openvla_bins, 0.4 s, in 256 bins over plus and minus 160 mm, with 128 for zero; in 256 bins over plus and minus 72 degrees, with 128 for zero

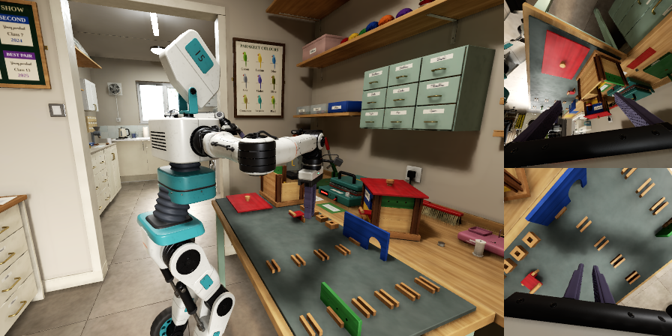R 205 163 804, 1 98 21, -54 18 -83, 22. L -51 -129 1365, 59 75 -29, 59 -16 79, 128. Base. Camera 1240, 0 -98 -20

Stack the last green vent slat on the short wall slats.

127 155 42 128 152 133 43 128 128 128 128 128 128 255 128 128 128
